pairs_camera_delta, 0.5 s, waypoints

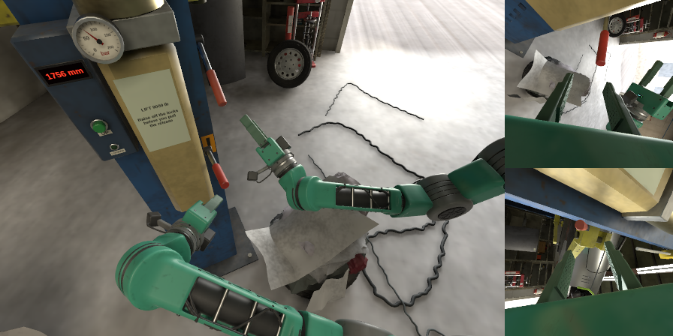R -13 -125 606, -60 -78 20, -29 -3 -96, 52. L -100 101 574, 22 -24 94, 52 -79 -32, 52. Base. Camera 1766, -2 -65 -76

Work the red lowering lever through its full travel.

done
